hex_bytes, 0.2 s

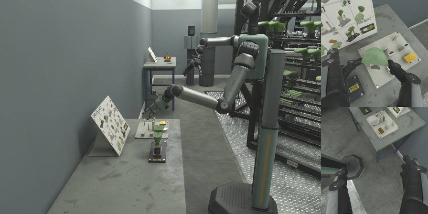R 266 441 2181, -31 78 -54, -87 -1 49, 126, tips 0 -75 145, 23 74 147, 0 74 147, -23 74 147. L -56 597 1668, -55 75 36, 57 2 82, 55, tips 0 38 145, 23 -87 141, 0 -35 146, -23 -82 144. Base. Camera 773, 0 32 95, 100 1 0

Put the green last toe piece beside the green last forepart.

8008048028008008000008008008008008008008008008008008008007376B26C4633821A09AE3800800800800800800800800800800813804800800800
